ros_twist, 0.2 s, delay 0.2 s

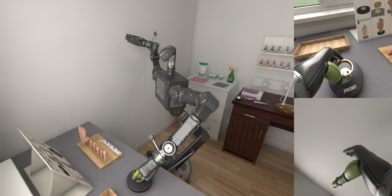R 273 -278 673, 88 39 27, 37 -92 14, 96, tips 15 -12 123, 21 106 124, 4 106 125, -13 107 122, -28 104 102. L 408 552 69, 33 -40 -85, -80 -60 -3, 36, tips 15 -11 124, 15 -80 126, 6 -45 63, -10 -43 56, -22 -42 51. Base. Camera 535 1161 789, -25 -87 -42, -96 27 1

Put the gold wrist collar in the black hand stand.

right_twist: {linear: {x: 0.000, y: 0.000, z: 0.000}, angular: {x: 0.00, y: 0.00, z: 0.00}}
right_gripper: {position: 0.096}
right_thumb: {thumb_x: 0.000, thumb_y: 0.000, thumb_z: 0.000}
right_index: {index_x: 0.000, index_y: 0.000, index_z: 0.000}
right_middle: {middle_x: 0.000, middle_y: 0.000, middle_z: 0.000}
right_ring: {ring_x: 0.000, ring_y: 0.000, ring_z: 0.000}
right_little: {little_x: 0.000, little_y: 0.000, little_z: 0.000}
left_twist: {linear: {x: -0.005, y: -0.005, z: -0.020}, angular: {x: 0.00, y: 0.00, z: 0.02}}
left_gripper: {position: 0.021}
left_thumb: {thumb_x: 0.000, thumb_y: 0.000, thumb_z: 0.000}
left_index: {index_x: 0.000, index_y: 0.000, index_z: 0.000}
left_middle: {middle_x: 0.000, middle_y: 0.000, middle_z: 0.000}
left_ring: {ring_x: 0.000, ring_y: 0.000, ring_z: 0.000}
left_little: {little_x: 0.000, little_y: 0.000, little_z: 0.000}
cmd_vel: {linear: {x: 0.000, y: 0.000}, angular: {z: 0.00}}
